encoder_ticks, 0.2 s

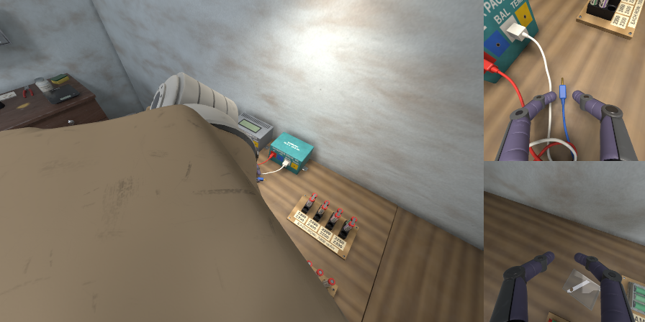R joints 27 46 -61 118 54 -96 131, 424 -377 1018, 52 -37 -77, -58 -82 0, 31, tips 0 -24 146, 0 24 146. L joints -39 45 23 81 -46 5 110, 223 515 851, 54 -26 -80, -43 -90 1, 25, tips 0 21 146, 0 -20 147. Torso joints 658. Base. Head 75 50. Camera 33 76 1523, 17 62 -77, 97 -26 0
2355,2572,1351,3395,2661,952,3543,31,0,-24,146,0,24,146,1608,2561,2314,2967,1520,2109,3303,25,0,21,146,0,-20,147,658,0,0,2048,2901,2617

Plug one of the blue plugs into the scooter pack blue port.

2355,2573,1350,3395,2660,952,3544,31,0,-23,146,0,24,146,1643,2553,2279,2930,1532,2110,3280,25,0,21,146,0,-20,147,658,0,0,2048,2901,2617
